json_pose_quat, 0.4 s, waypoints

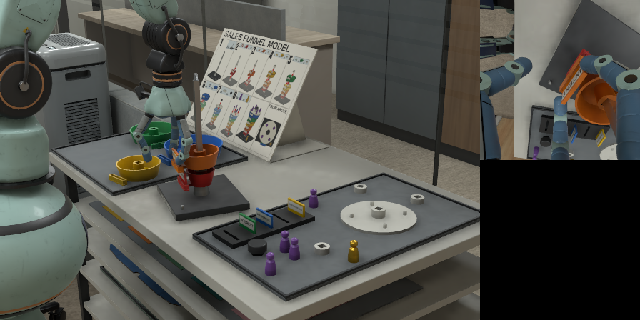R 298 55 899, -3 3 -100, 96 -29 -4, 58, tips 0 -43 147, 34 14 149, -27 16 148. Base. Camera -327 -1188 1389, 51 79 -34, 83 -55 -3
{"arm": {"position": [0.298, 0.055, 0.899], "rotation": [0.022, -0.804, -0.594, 0.004], "gripper": 0.058, "thumb": [0.000, -0.043, 0.147], "index": [0.034, 0.014, 0.149], "middle": [-0.027, 0.016, 0.148]}, "base": [0.000, 0.000, 0.000]}

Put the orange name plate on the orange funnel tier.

{"arm": {"gripper": 0.092, "thumb": [0.000, -0.072, 0.144], "index": [0.045, 0.020, 0.148], "middle": [-0.040, 0.024, 0.147]}}
